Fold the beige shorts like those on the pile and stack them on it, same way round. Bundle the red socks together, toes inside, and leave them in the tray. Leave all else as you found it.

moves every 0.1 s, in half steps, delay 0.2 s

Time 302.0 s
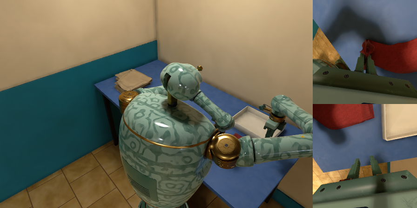C537 R639703441500600500574500567030e636636370 L563733453461592508590540481007e531657488

hold
hold
hold
hold
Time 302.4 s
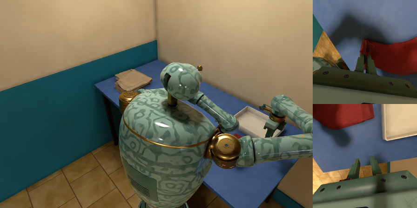C537 R639703441500600500574500567030e636636370 L565734453457590509588544482007e532659486

hold
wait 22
L503502497501500502500
L509506497501500504500e507518483
L514512496501502504500e507528477
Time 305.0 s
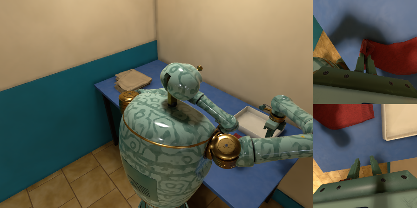C537 R639703441500600500574500567030e636636370 L565734453457590509588544482007e532659486

L516516496501502504500e508530473
L514518496e508528473
L512518495501500502500e503528478
L509516497e501526482
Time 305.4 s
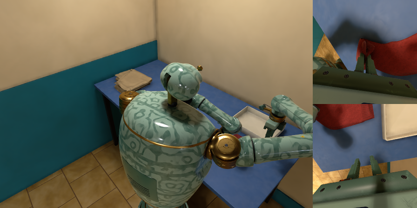C537 R639703441500600500574500567030e636636370 L568737452454588510586547481007e533664481

L507516498e500524485
Le498514493
hold
L500500500
